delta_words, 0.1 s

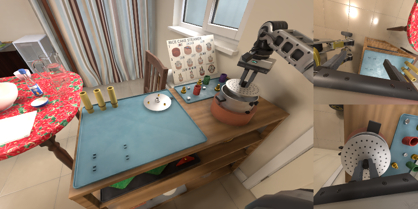R 401 297 497, 0 100 0, -66 0 75, 17. L -332 207 98, 0 100 0, -33 0 95, 110. Base. Head -22 40. Camera 480, 0 65 76, 100 0 0

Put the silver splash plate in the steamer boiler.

R left 1 down 4 close 17 L right 0 B500500500
